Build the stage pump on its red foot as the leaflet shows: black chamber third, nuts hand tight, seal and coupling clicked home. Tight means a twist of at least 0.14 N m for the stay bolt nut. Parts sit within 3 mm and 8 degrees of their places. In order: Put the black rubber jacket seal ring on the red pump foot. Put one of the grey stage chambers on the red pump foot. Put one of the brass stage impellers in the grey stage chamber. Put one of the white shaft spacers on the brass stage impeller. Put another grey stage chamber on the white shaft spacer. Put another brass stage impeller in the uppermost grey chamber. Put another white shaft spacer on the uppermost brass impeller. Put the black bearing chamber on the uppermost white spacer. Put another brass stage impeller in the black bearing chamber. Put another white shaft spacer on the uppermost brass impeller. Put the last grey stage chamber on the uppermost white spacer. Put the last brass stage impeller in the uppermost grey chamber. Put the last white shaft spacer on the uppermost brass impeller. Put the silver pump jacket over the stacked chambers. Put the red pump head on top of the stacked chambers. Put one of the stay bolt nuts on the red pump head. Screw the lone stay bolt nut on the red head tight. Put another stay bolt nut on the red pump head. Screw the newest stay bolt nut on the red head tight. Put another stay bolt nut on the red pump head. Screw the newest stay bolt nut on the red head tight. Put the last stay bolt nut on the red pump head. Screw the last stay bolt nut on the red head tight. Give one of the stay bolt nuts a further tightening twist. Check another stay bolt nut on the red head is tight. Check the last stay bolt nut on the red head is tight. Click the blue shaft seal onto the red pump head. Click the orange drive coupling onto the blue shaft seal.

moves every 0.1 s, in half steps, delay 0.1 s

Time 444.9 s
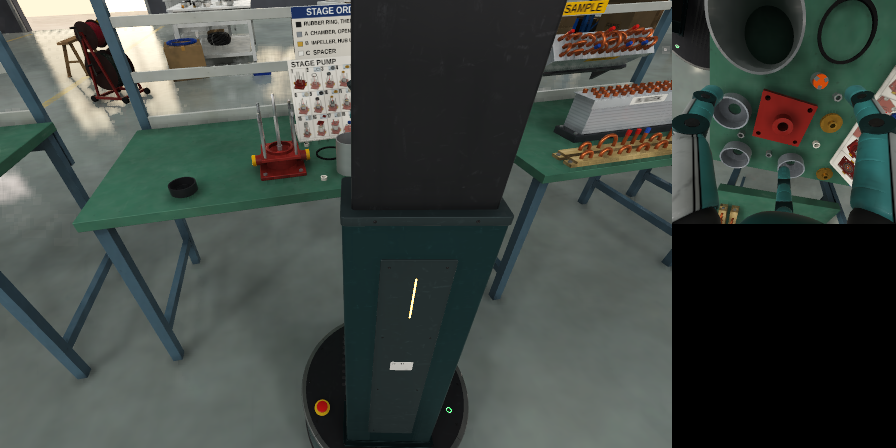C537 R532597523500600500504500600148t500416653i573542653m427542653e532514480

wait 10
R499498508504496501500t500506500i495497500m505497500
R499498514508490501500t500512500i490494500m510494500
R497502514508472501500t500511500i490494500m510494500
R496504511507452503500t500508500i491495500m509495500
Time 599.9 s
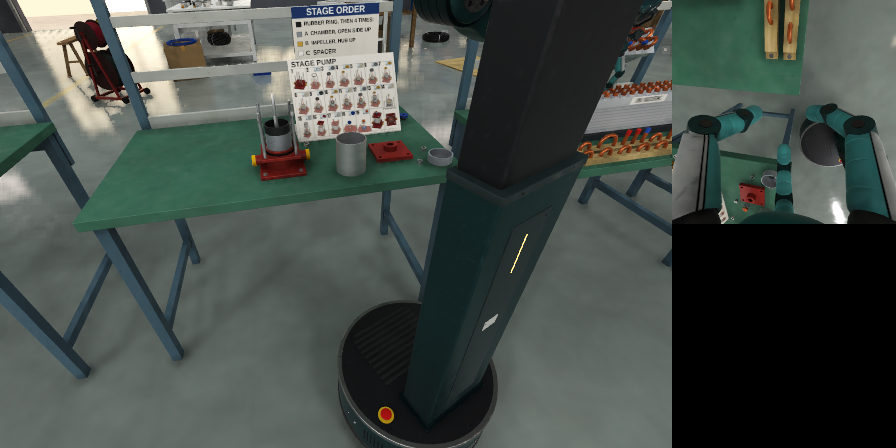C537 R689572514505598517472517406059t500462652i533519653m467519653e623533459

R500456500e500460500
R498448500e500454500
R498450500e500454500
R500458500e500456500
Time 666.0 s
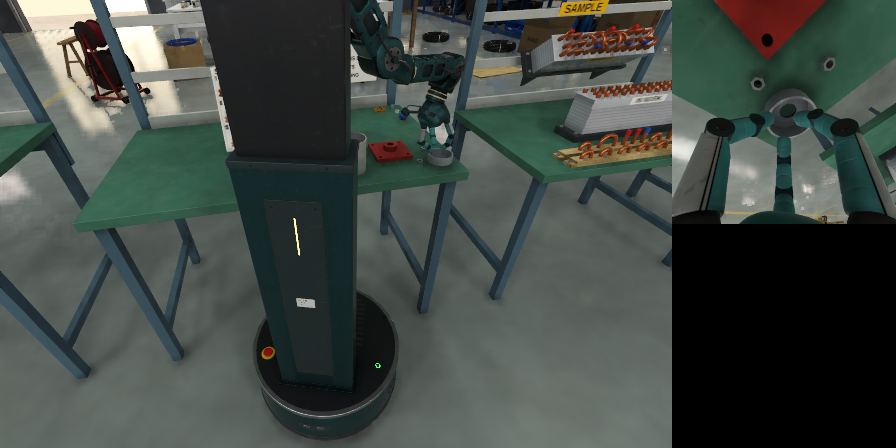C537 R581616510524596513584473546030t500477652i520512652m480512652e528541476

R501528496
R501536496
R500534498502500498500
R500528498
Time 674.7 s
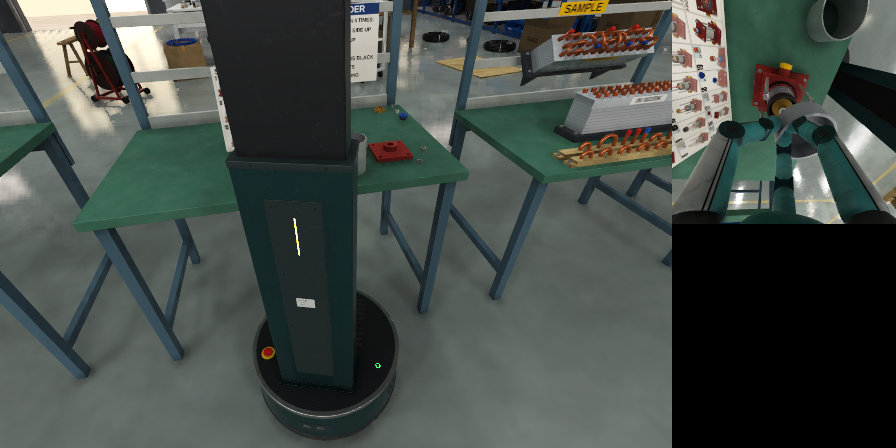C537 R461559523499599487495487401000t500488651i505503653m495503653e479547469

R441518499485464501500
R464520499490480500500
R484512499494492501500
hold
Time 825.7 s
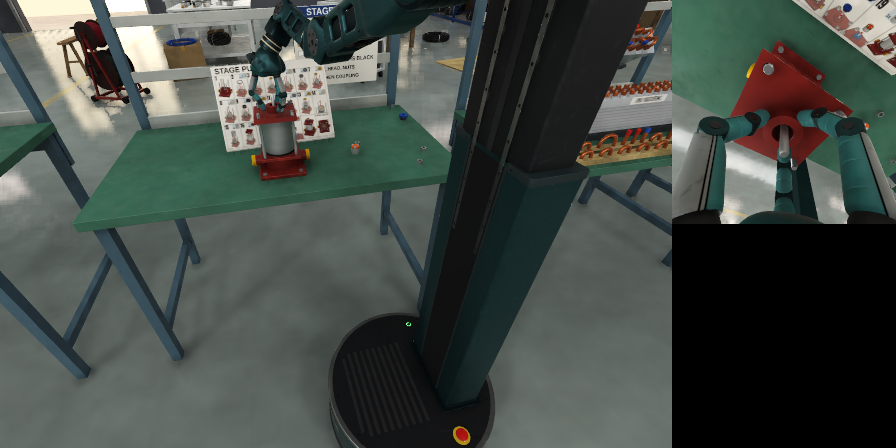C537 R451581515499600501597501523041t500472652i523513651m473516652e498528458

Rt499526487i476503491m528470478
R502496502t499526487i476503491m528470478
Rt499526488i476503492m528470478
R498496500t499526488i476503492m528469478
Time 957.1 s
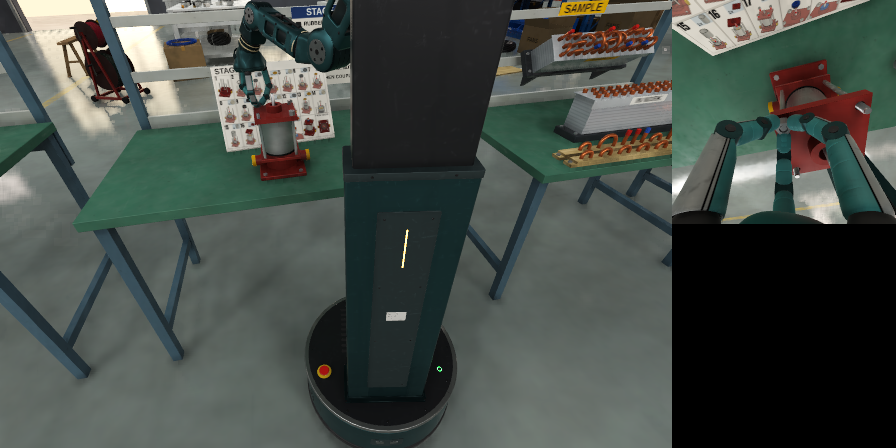C537 R437580525503600498585497447012t500485652i512507652m487508652e497535472

R500500502500486500500t500498500i501501500m499500500
R500502500498454498500t500497500i502501500m500500499
R500502498498418498500t500497500i502501500m499500499
R500500500500396500500t500496500i505503500m497502499
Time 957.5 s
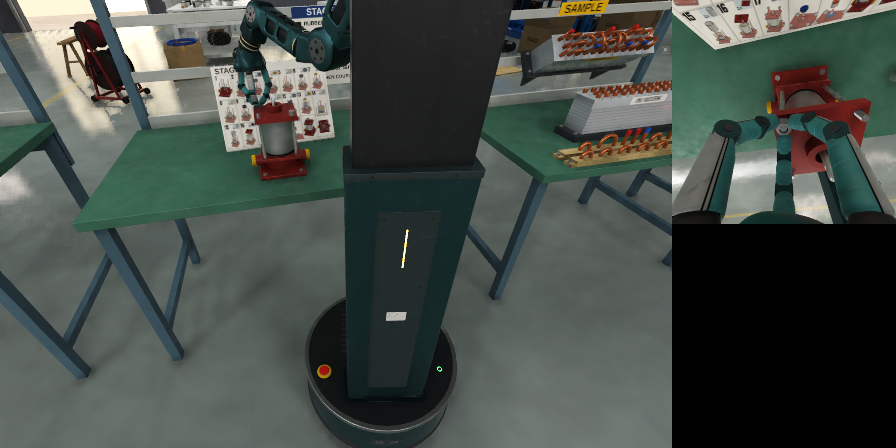C537 R437580525504600499592496461017t500483652i513508652m484509653e497534473

R500500498500388500500m496502499
R500500498498384500500t500497500i504502500
R500500498498384500500m499501500
R500500498498384500500
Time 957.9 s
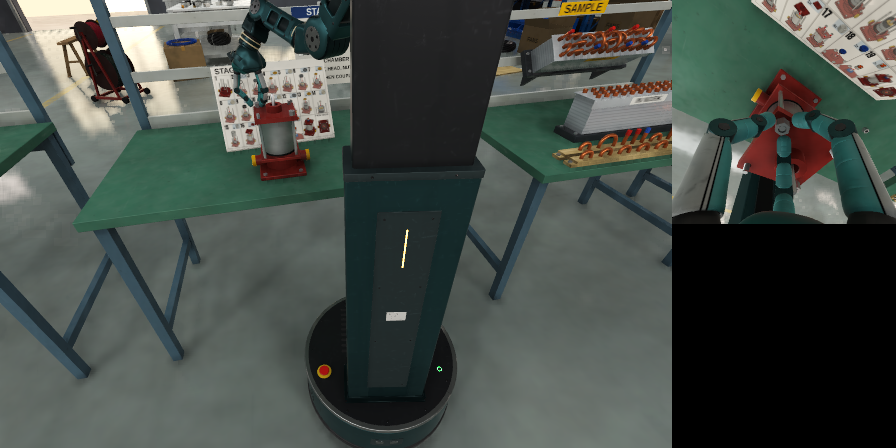C537 R437580525504600503592495538026t500479652i518510652m481511652e495529481

R498500498498384500500
R498498498498384500500
R500498498498394500500
R500498498498432500500
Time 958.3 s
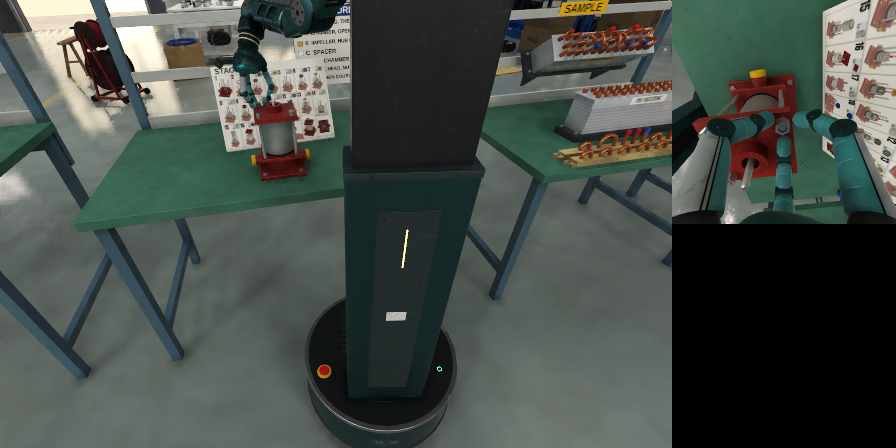C537 R437580525501600504533495594028t500478652i519511652m480511652e486516490

hold
hold
hold
hold
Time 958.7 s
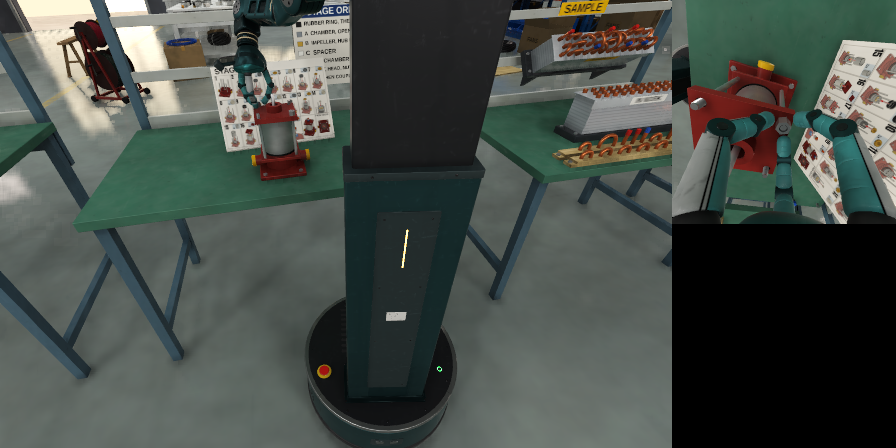C537 R437580524500600504503496600028t500478652i519511652m480511652e482508493

R500500500500500500500
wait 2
R500502498t500504500i496498500m503498500
hold
Rt500504500i496498500m504498500
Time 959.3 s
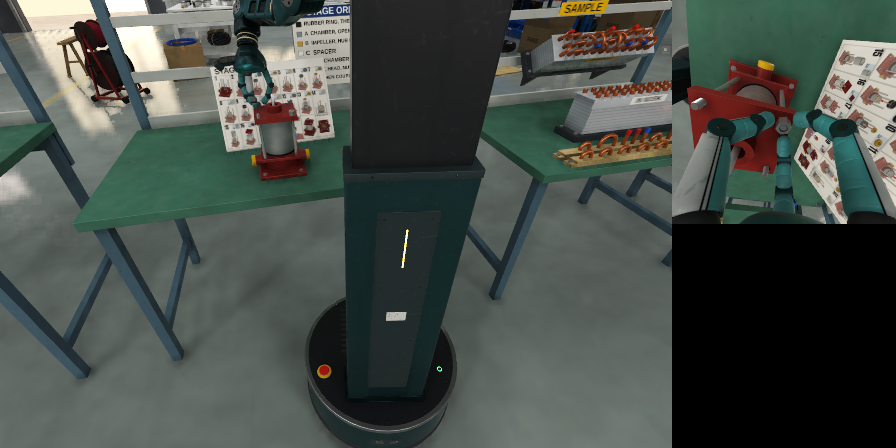C537 R437580524500600504503496600026t500479652i518510652m481511652e482509493

Rt500504500i496498500m504498500
R498500500t500504500i496498500m504498500
Rt500504500i496498500m504498500
Rt500500501i499500500m501500500
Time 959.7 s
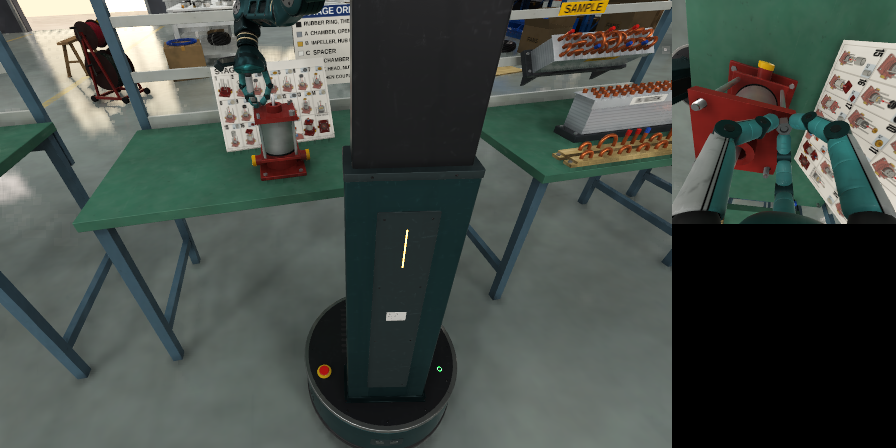C537 R437581524500600504504496600016t500484652i514508653m485509652e482509492

Rt500503498i495497497m506497497
R500500500t500508496i490494494m511494494
Rt500510495i486492492m514492492
Rt500508496i489494494m511494494
R500498500500502500500t500506497i492495495m509495495
R500498500500516500500
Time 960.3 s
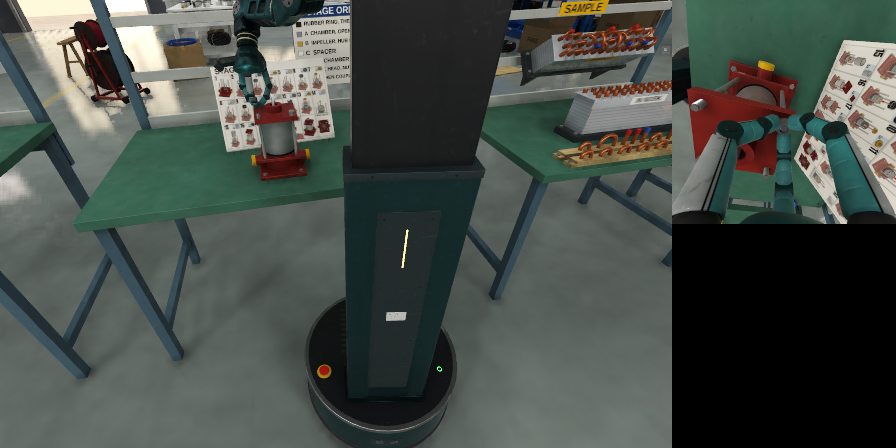C537 R437581524500600504504496600012t500486652i512507652m486508652e482508492

R500498500500534500500
R500498500500562500500
R500500502500590500500
R502500502500608500500
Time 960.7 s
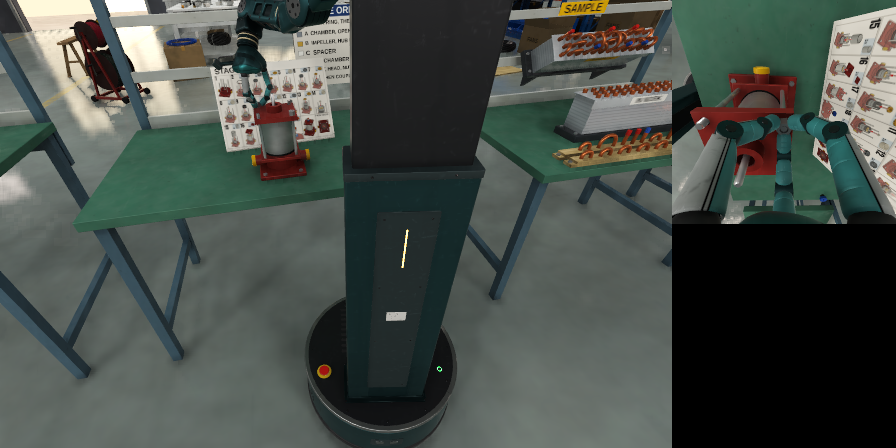C537 R437581524502600503536496593013t500486652i512507652m486508652e485514490

R502498502502614502500t500508496i490494495m511494494
R502498500502614502500t500509496i489494494m512493494
R502498500500614500500t500509495i488493493m513492493
R502498502500614500500
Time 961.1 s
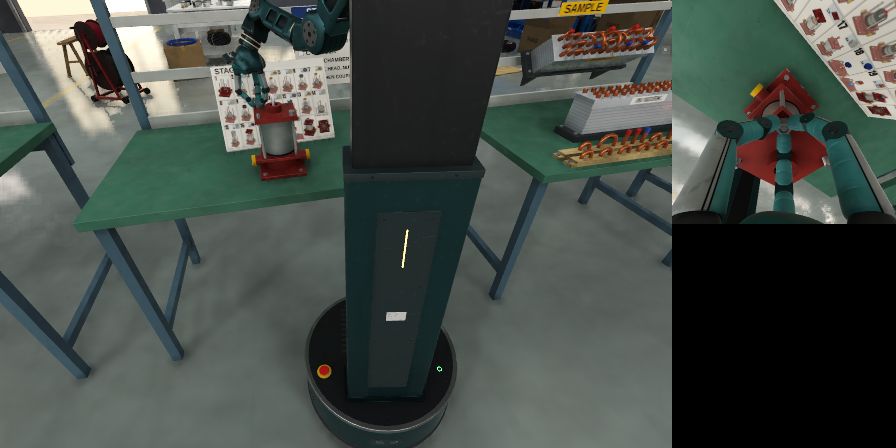C537 R437581524504600501593496537012t500486652i512507652m487508652e494528482

R502498500502614500500m512493493
R500498500502602500500
R500498500502580502500
R500498502502552502500
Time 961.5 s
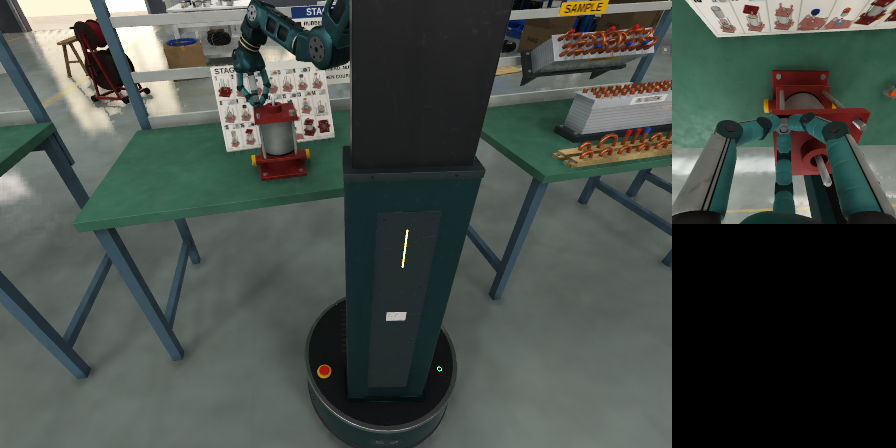C537 R437581525504600498592496461012t500486651i512507652m487508652e497534474

R500498502500524500500
Rt500508496i490494494m511493493
Rt500509496i488493494m513492493
hold
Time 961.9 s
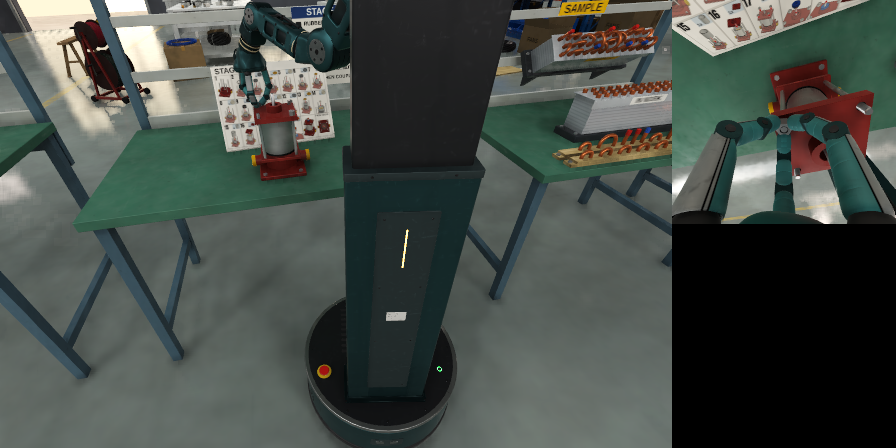C537 R437581525503600498584497446012t500486651i512507652m486508652e497535472

R500498500500496500500t500504498i494497497m507496497
R500498500500494500500t500499500i500500499m501500500
R500498500500492500500i501500500m499500500
R500498500500492500500t500499500i501501500m499501500
R500500500500472500500t500498499i501501499m499501499
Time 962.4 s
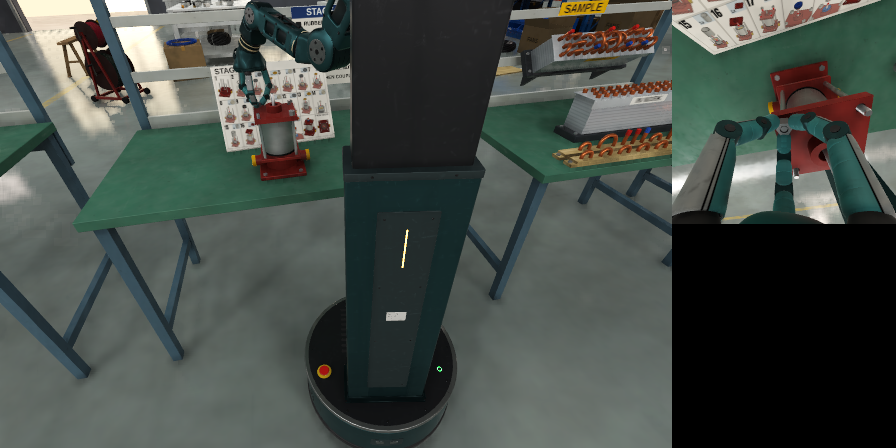C537 R437580525503600499586497449015t500485652i513508652m485509653e497535472

R500500498498436498500t500497499i502501499m498501499
R500500498498406498500t500497500i503502500m497502500
R500500500500392500500m498501500
R500502500500386502500t500498501i503502500
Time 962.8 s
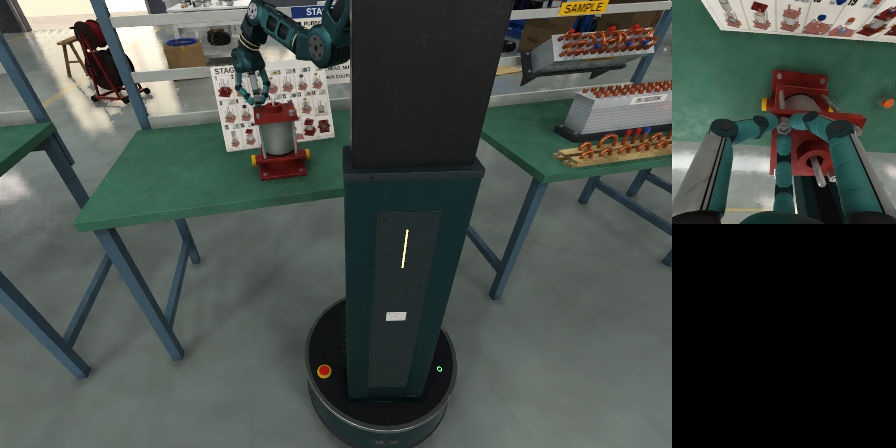C537 R437580524505600500599495487020t500482651i515509652m483510652e497533475

R500500500498386500500t500497501i502501500m499501500
R500500500498386500500i502501501
R500500500498384500500
R500500498498384500500
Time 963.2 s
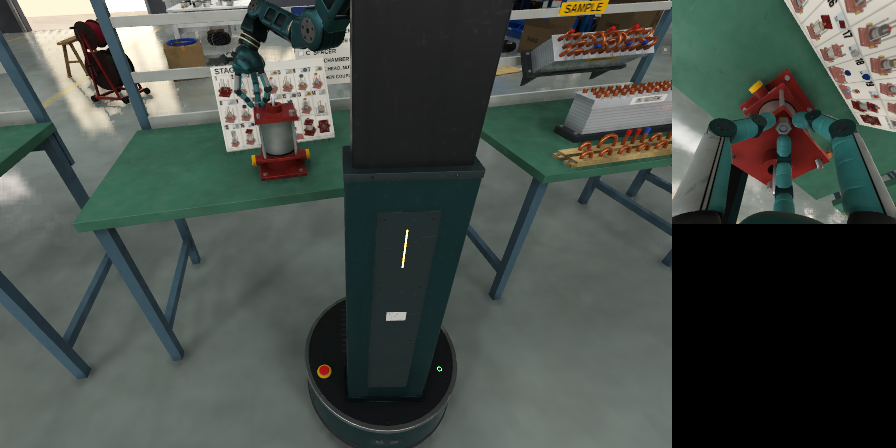C537 R437581525503600503576496565026t500479652i518510652m481511652e492525485

R498498498500386500500t500499500
R498498498500410500500
R498498498498454500500
R500498498
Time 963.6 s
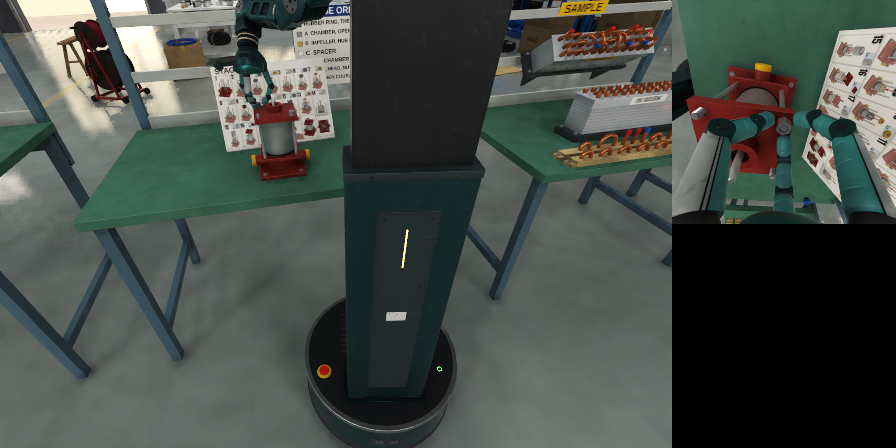C537 R437581524500600504509496600027t500478652i519511653m481511652e483510492

R502498500500500500500
hold
hold
R500502502t500504500i495497499m504498500
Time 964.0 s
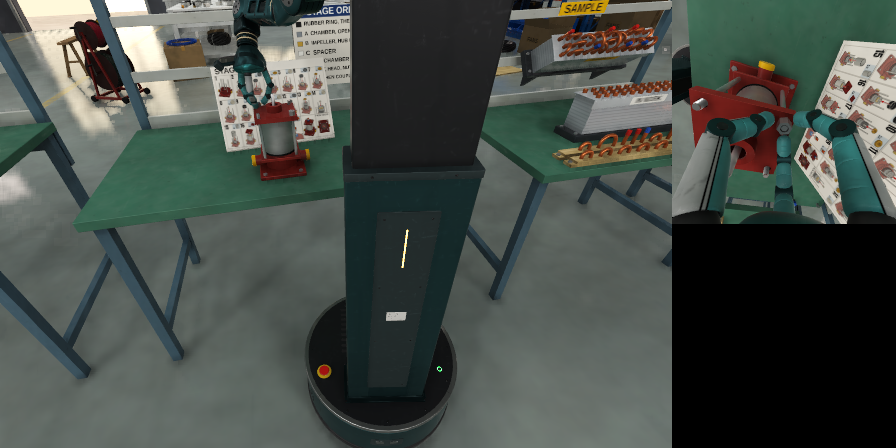C537 R437580524500600504503496600027t500478652i519511653m481511652e482508493

hold
R500500502500502500500t500504500i495497500m504498500
R500500500500508500500t500504500i496498500m504498500
R502498500500524500500t500504500i496498500m504498500
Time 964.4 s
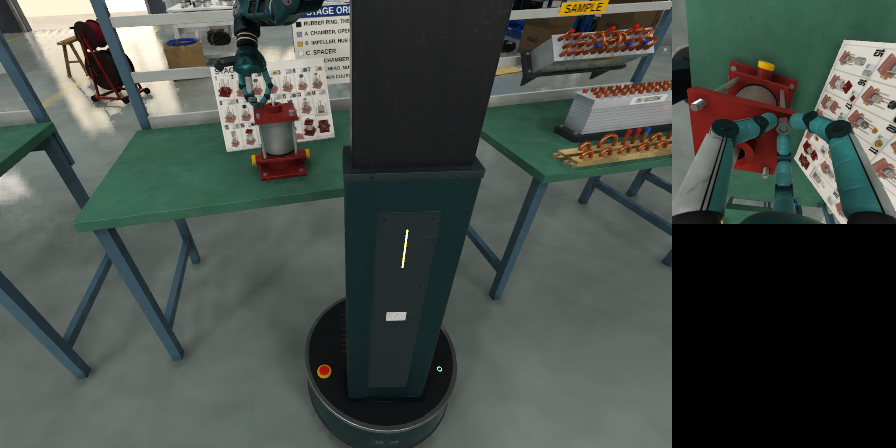C537 R437581524500600503504497600018t500482652i514508652m484509652e481508493

R502500500500546500500t500504500i496498500m504498500
R500500500500576500500t500502499i497498498m503498498
R500502502502600500500t500506497i492495495m508495495
R500502502502612502500t500510495i487492492m513492492
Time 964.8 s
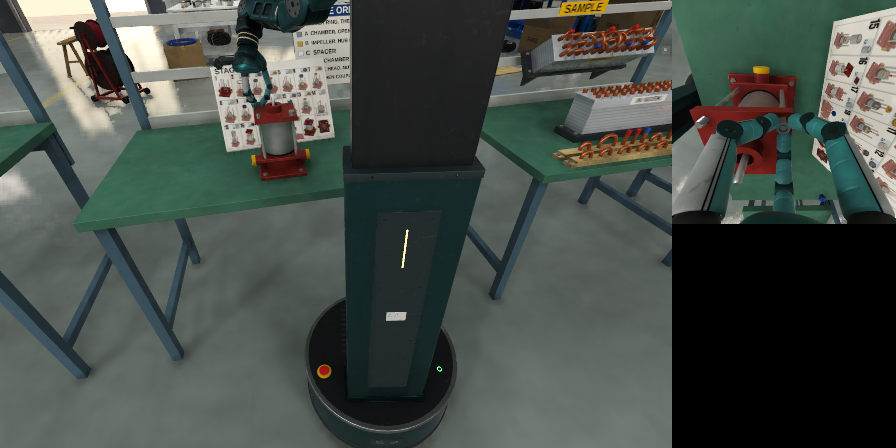C537 R437580524502600503536496593014t500484653i512507653m486508653e486515490

R502500500500614502500
R500498500500614502500t500510495
R500500500500616500500
R500498500500616500500
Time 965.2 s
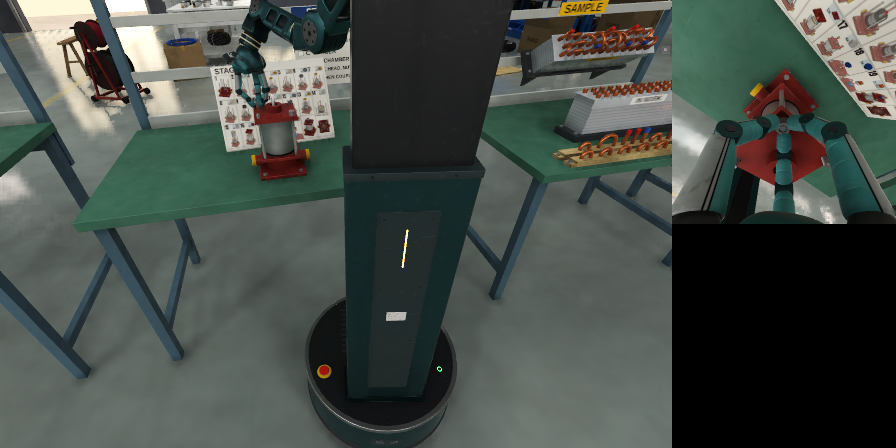C537 R437581525504600501593496537012t500485652i511507652m487508652e495529481

R500498500502610500500
R498498500502590500500
R498498502502566502500
R498498502502536502500
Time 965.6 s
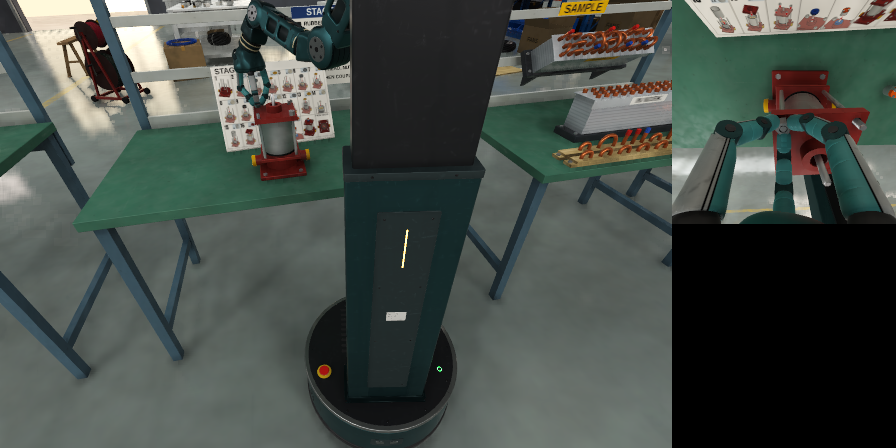C537 R437581525504600498592496462012t500485652i511507652m487508652e497534473

R498498502500514500500
hold
hold
R498498502500496500500t500507497i491495495m510494495
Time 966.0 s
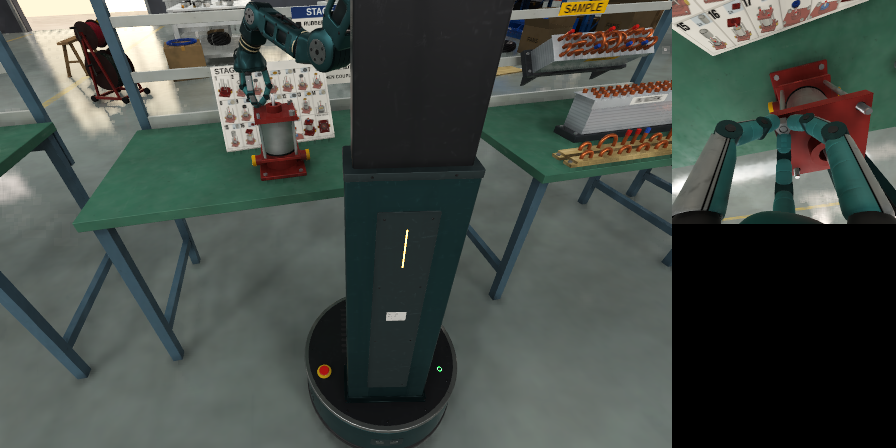C537 R437581525503600498584497446012t500485652i511507652m487508652e497535472

R498498502500492500500t500502499i497498498m503498498
R498498502500490500500t500499500i501500500m499500500
R498498502500484498500t500499500
R498500500500454498500t500498500i501501500m499500500
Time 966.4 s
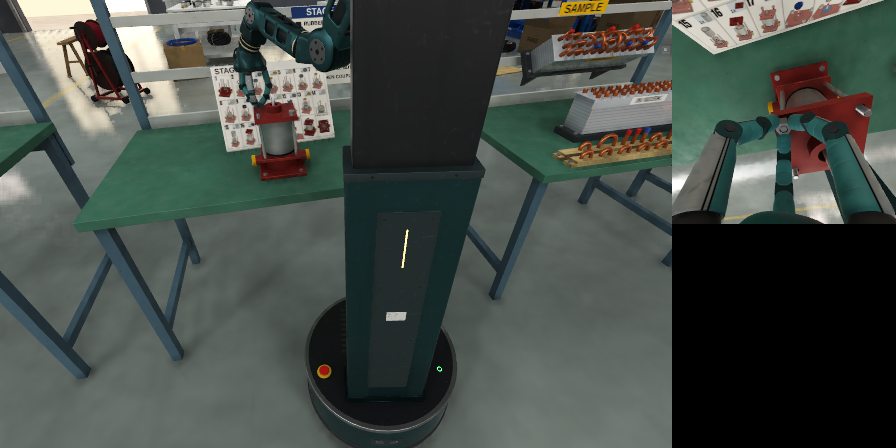C537 R437581525503600499586497449015t500485652i512507652m485508653e498535472

R500500498498420500500t500497500i502501500m499501500
R502500498498398500500t500495500i505503499m496502499
R500500500498388500500i506503499
R500500500498384500500i504502500m498501500
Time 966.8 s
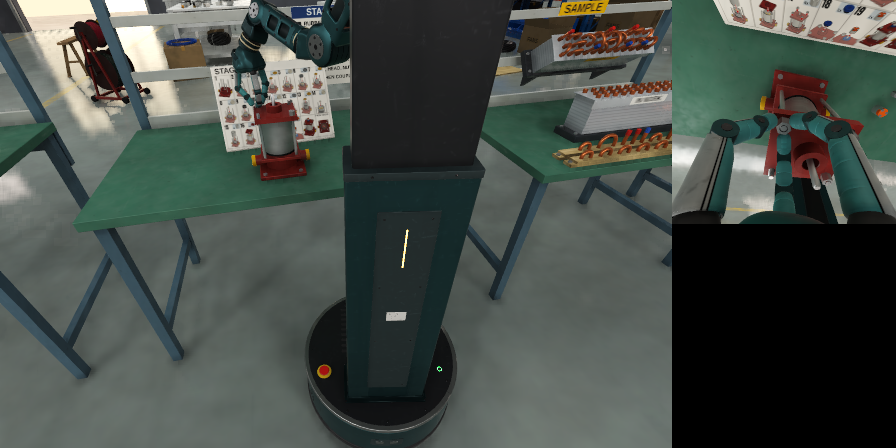C537 R437580525504600500600496497021t500481652i515509652m483510653e497533476

R500500500498384500500
R500500500498386500500t500499501
R500500500498386500500
R498500498500384502500
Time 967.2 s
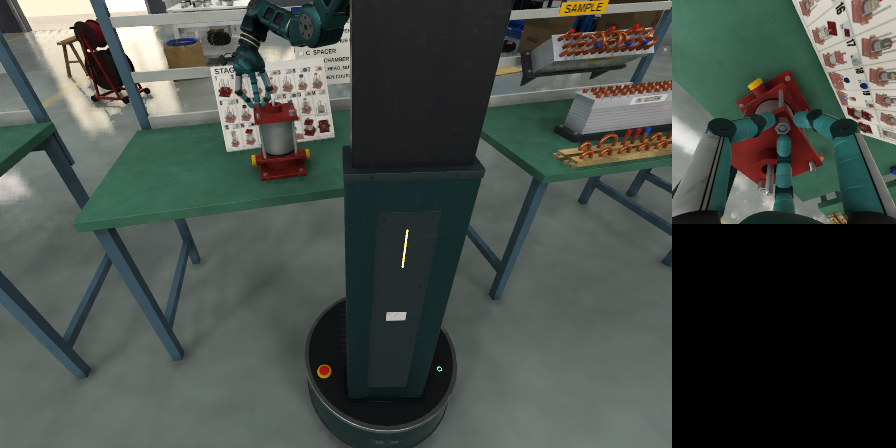C537 R437581525503600503569495572027t500479652i519511652m481511652e491523486

R500498498500394500500
R500498498498432500500
R498498498498474500500
hold
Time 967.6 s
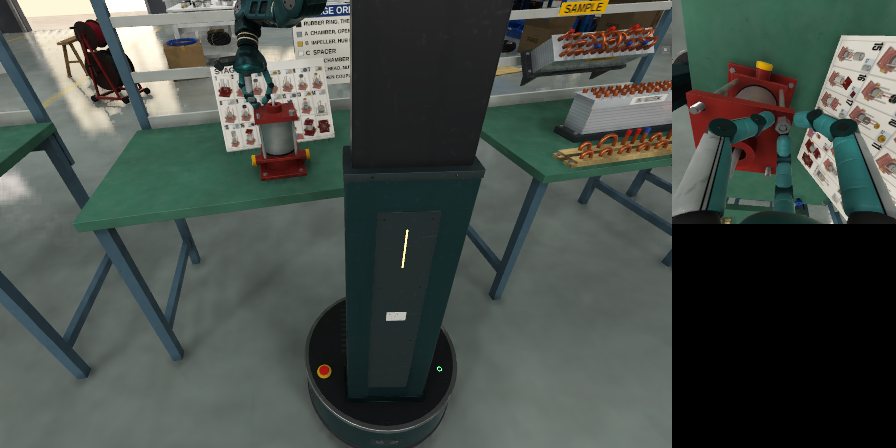C537 R437580524500600504505496600027t500478653i519511652m481511652e482509493

hold
Rt500504499i498499500m502499500
Rt500506499i496498500m504498500
R502498500t500506500m504497500
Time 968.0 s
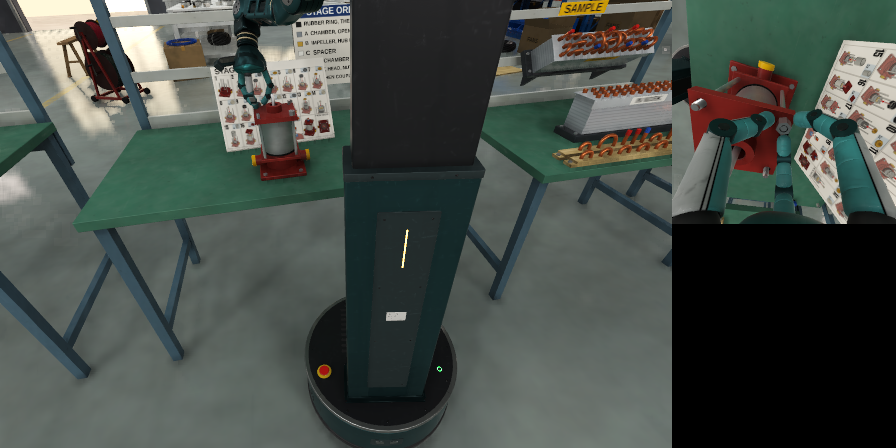C537 R437580524500600503504497600026t500479653i519511652m482511652e481508493

Rt500504500i496498500m504497500
Rt500504500i496498500m505497500
Rt500500499i496498500m505497500
Ri496498500m500500499
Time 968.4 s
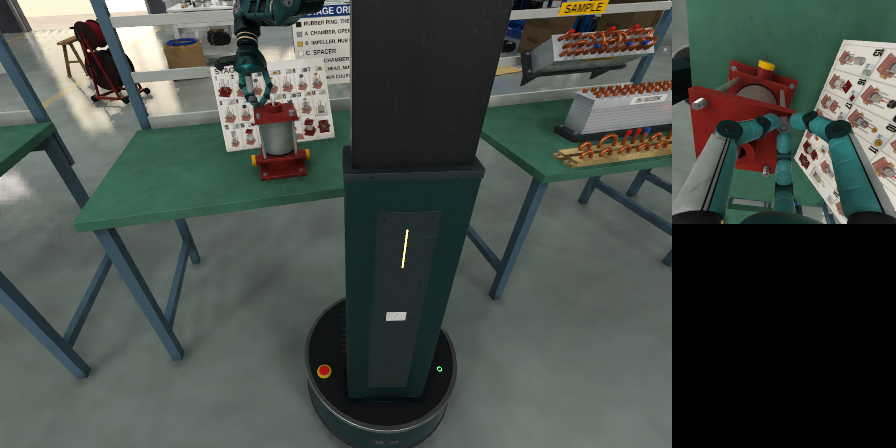C537 R437580524500600503504497600016t500484653i514508652m486508653e482508493

Rt500504498i497498498m504497497
R500502500t500509497i493496495m509495495
Rt500510497i491495495m511493495
Rt500508497
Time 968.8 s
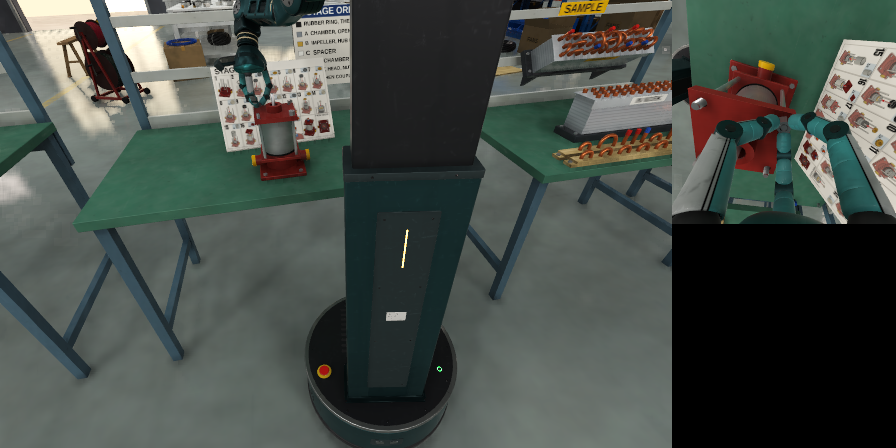C537 R437580524500600503504497600013t500486652i513507652m487507652e482508493

R500500502500502500500
R500500502500506500500i491495495
R500500502500524500500
R500500502500546500500
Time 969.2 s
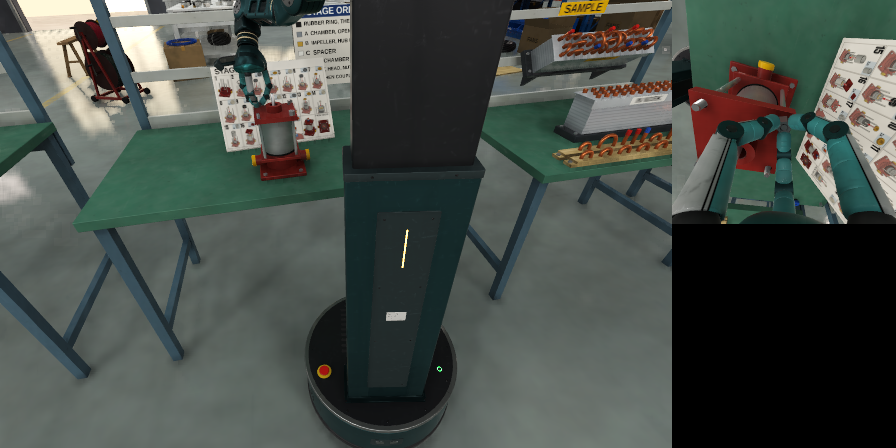C537 R437580524501600503507497600013t500486652i513507652m488507653e482508493

R500500502502576500500t500510496i489494494m512493493
R500502502502600500500t500511495i488493493m513492492
R500500502500612502500m514491492
R499500504500616502500
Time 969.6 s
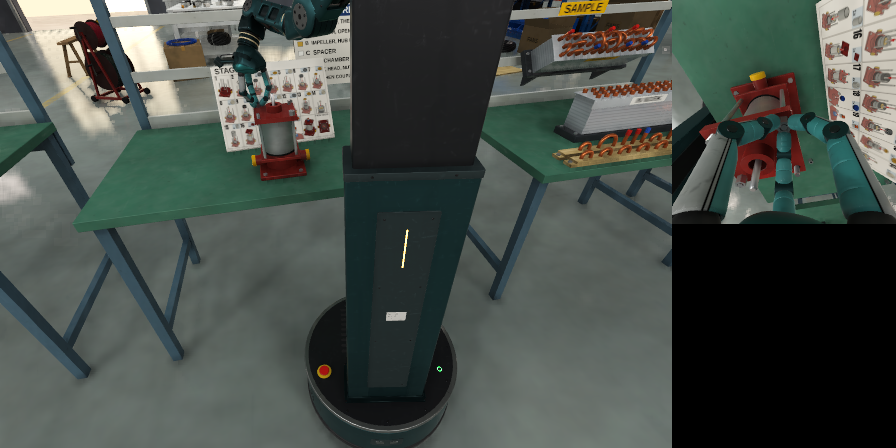C537 R437580524503600503562496578012t500486653i512507652m488507653e489520488

R499502504502616500500
R500500502502614500500i488493493
R500500502502614500500
R500500502502612500500
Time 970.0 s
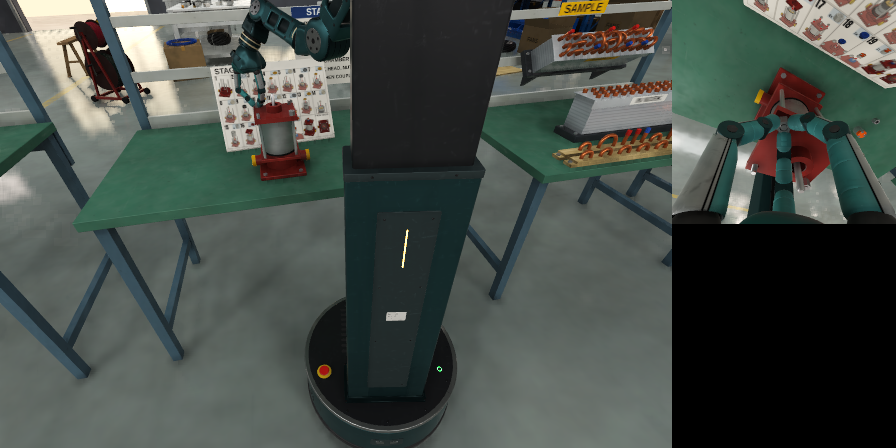C537 R437580524504600500600496506012t500486652i512507652m488507653e496531479

R500500502502592502500
R499500504502566502500
R499500504500536500500
hold
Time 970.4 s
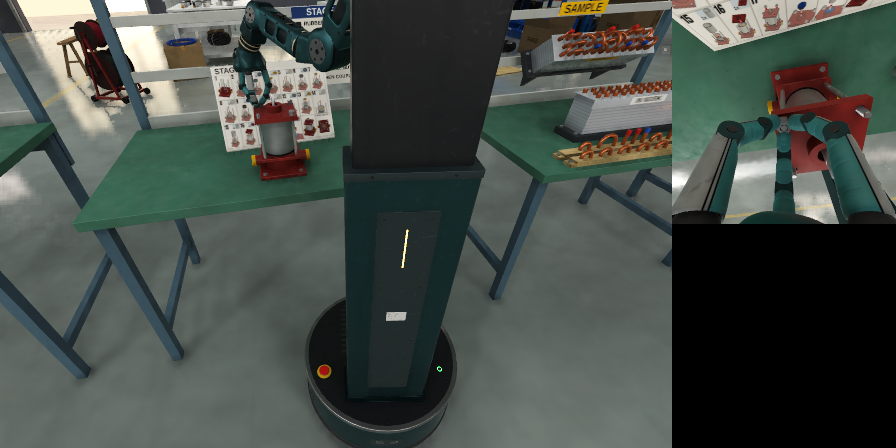C537 R437580524503600498586497449012t500486652i512507652m487507653e498535472

hold
hold
R500500502500496500500t500505498i494496497m507495496
R500500502500492500500t500499500i499500500m501500500
R500500502500492498500i501500500m499500500
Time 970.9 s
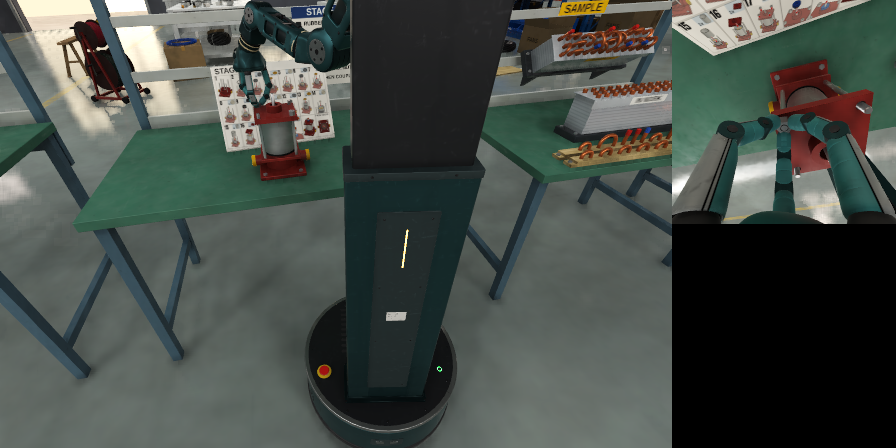C537 R437580524503600498585497447012t500486652i513507652m487507653e497535472

R500500502500486498500t500498500i501501500m499501500
R500502498498454498500i502501499m499500499
R500502498498418500500t500497500i503501500m499501499
R500500500498396500500t500494500i505503500m495503499
